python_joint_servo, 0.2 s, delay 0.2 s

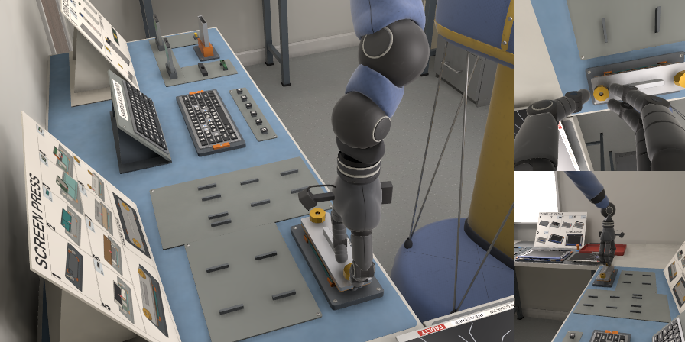R joints 114 -21 -137 71 -41 37 -53, 791 306 67, 0 0 -100, -46 -89 0, 31, tips 0 -27 177, 15 26 178, -15 26 178. Torso joints 681. Camera 1212 802 703, -38 -73 -57, -86 50 -7
arm.servo_j([1.983, -0.362, -2.395, 1.243, -0.711, 0.644, -0.929])
arm.gripper.move(0.031)
arm.move_thumb(0.000, -0.027, 0.177)
arm.move_index(0.015, 0.026, 0.178)
arm.move_middle(-0.015, 0.026, 0.178)
torso.move(0.681)

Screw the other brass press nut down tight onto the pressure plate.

arm.servo_j([1.965, -0.360, -2.384, 1.237, -0.734, 0.629, -1.431])
arm.move_index(0.015, 0.025, 0.178)
